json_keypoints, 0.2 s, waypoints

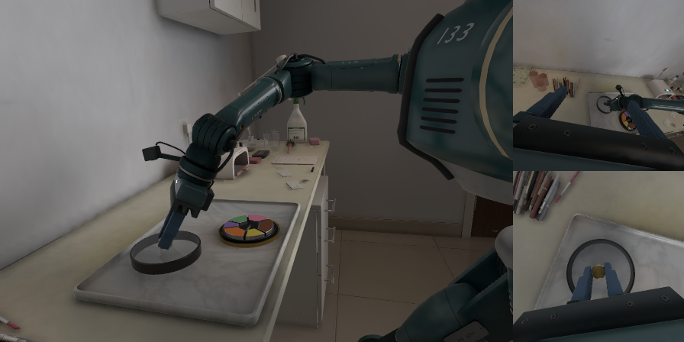R 557 39 67, 44 24 -86, 50 -86 2, 22. L 381 234 423, 83 -29 -47, -29 -95 8, 110. Base. Camera 243 510 332, 26 -93 -27, -96 -26 -6
{"right": {"points": [503.6, 9.7, 170.4, 546.2, 57.0, 66.5, 567.5, 20.3, 67.2]}, "left": {"points": [281.4, 269.0, 479.5, 362.5, 172.2, 427.7, 400.1, 296.2, 417.8]}, "base": [0.0, 0.0, 0.000]}

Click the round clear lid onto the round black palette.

{"right": {"points": [482.4, -18.3, 187.1, 527.5, 24.7, 83.3, 543.7, -3.4, 83.7]}, "left": {"points": [281.5, 268.6, 479.5, 362.5, 171.8, 427.6, 400.1, 295.9, 417.8]}, "base": [-0.1, 0.0, 0.000]}
